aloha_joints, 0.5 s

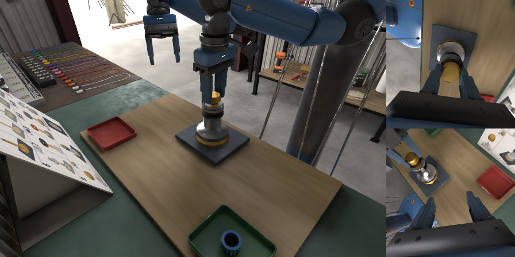R joints 26 12 109 38 -111 113, 508 -287 216, 30 49 -82, 85 -53 0, 66. L joints -36 29 80 0 -109 -54, 503 -91 166, 0 0 -100, 100 1 0, 39. Torso joints 806. Base. Camera 886 257 441, -53 -60 -60, -73 68 -3
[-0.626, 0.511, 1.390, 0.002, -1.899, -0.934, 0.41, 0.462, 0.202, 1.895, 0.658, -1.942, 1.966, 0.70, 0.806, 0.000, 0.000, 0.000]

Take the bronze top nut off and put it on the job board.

[-0.626, 0.513, 1.389, -0.001, -1.900, 0.223, 0.30, 0.462, 0.201, 1.894, 0.658, -1.942, 1.966, 0.70, 0.806, 0.000, 0.000, 0.000]
